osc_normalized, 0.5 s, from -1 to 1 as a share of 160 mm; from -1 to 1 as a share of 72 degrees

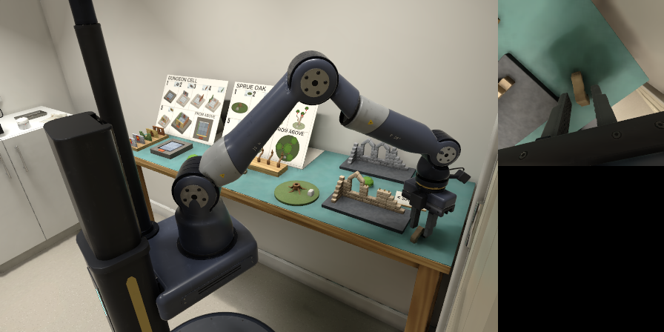R 486 -363 39, -1 0 -100, -19 -98 0, 30. Base. Camera -256 -647 598, 53 72 -46, 78 -62 -7

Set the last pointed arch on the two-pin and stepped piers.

[0.000, 0.000, -0.037, 0.001, -0.003, 0.000, 0.45, 0.000, 0.000, 0.000]
